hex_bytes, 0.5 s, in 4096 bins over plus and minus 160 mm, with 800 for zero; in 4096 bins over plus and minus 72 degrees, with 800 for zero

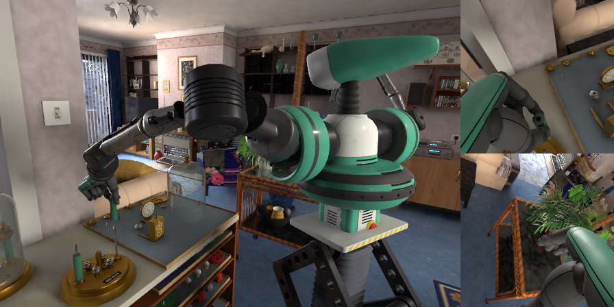R 535 0 1240, 1 100 0, -47 0 88, 96, tips 15 -12 123, 21 106 124, 4 106 125, -13 107 122, -28 104 102. L -332 307 690, 18 92 35, 87 1 -49, 4, tips 15 -32 124, 16 -58 126, 6 -45 63, -10 -43 56, -22 -41 51. Base. Camera 1332, 1 22 97, 100 -4 0

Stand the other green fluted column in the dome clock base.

80080080080080080000080080080080080080080080080080080080080080080077F8BB7B4800800800FFF7F186E8247F47A8826801801806801802811800800800800800800
